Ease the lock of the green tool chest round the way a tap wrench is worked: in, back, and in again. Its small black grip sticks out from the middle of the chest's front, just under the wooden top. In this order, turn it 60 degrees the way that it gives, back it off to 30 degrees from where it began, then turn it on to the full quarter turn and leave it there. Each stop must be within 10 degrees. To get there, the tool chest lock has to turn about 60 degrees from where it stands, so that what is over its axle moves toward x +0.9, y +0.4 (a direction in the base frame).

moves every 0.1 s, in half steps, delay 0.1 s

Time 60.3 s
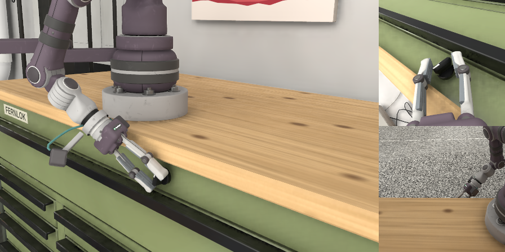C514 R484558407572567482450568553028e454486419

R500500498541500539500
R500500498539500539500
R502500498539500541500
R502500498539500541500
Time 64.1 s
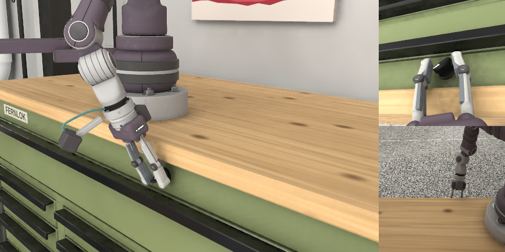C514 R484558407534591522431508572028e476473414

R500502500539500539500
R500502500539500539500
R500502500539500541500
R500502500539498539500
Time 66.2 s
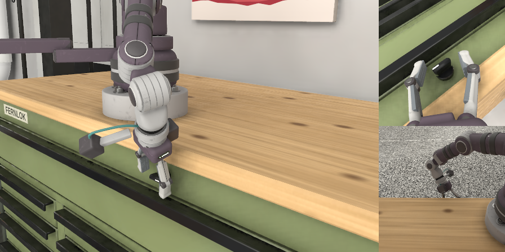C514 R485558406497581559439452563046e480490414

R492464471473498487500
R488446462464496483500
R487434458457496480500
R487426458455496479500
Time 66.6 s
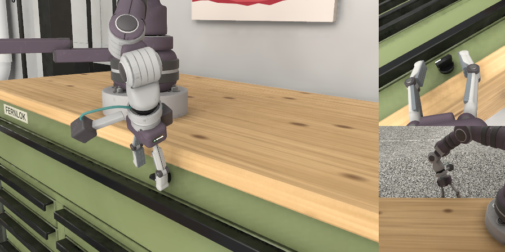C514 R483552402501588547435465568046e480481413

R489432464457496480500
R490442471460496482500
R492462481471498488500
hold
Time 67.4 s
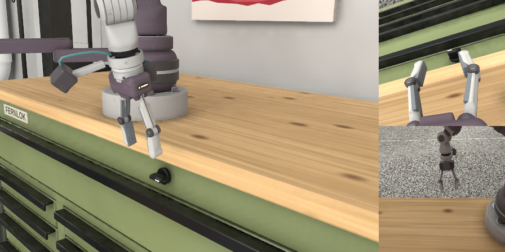C514 R481541395512597521431493572046e481462417

hold
hold
hold
hold
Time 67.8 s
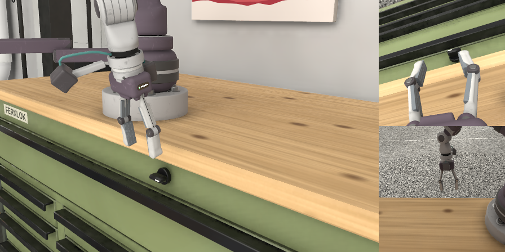C514 R481540395512597521431493572046e481462417

hold
hold
hold
hold
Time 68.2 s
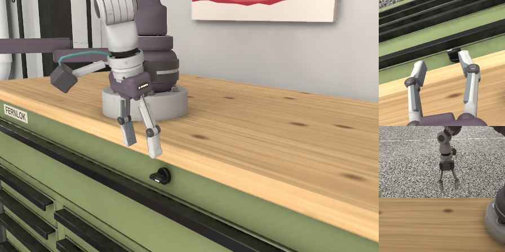C514 R481541395512597521431493572046e481462417

done
